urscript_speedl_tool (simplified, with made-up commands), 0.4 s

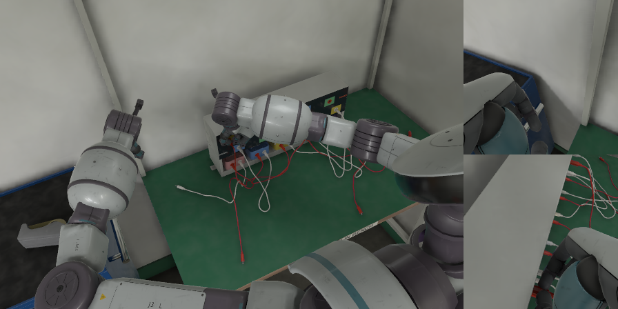R -86 1011 1000, -46 88 11, 85 41 32, 0, tips 23 47 133, 27 69 136, 9 56 79. L -395 893 854, 23 94 25, 96 -16 -24, 7, tips 24 -39 133, 26 -78 136, 8 -55 93. Base. Camera 1190, -6 73 68, 100 8 0

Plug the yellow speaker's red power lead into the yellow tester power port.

right: speedl(in_tool([0.008, 0.001, 0.002, 0.00, 0.00, 0.00]), a=5)
right: rq_move(254)
right: set_thumb([-0.010, -0.035, 0.020])
right: set_index([-0.008, 0.038, 0.025])
right: set_middle([0.000, 0.000, 0.000])
left: speedl(in_tool([0.000, 0.000, 0.000, 0.00, 0.00, 0.00]), a=5)
left: rq_move(241)
left: set_thumb([0.000, 0.000, 0.000])
left: set_index([0.000, 0.000, 0.000])
left: set_middle([0.000, 0.000, 0.000])
set_base([0.000, 0.000, 0.000])
